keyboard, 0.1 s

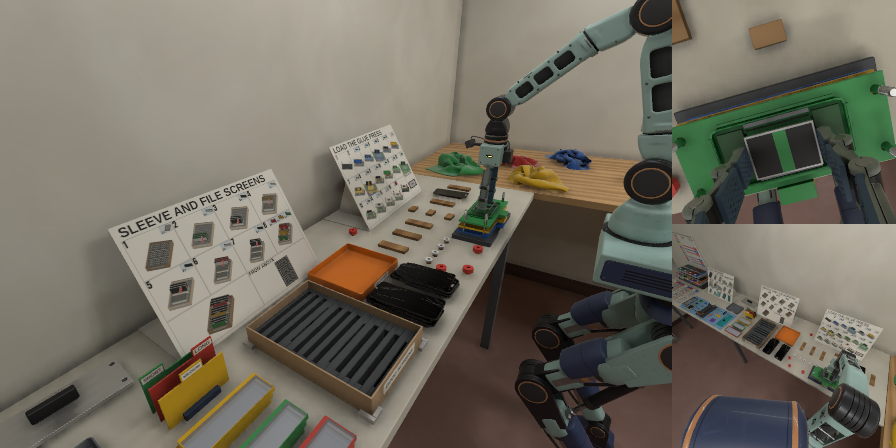R 455 443 1042, -1 100 0, 60 0 80, 64. Base. Camera 1360, -2 44 90, 100 5 0

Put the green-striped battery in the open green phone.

> f2 x3
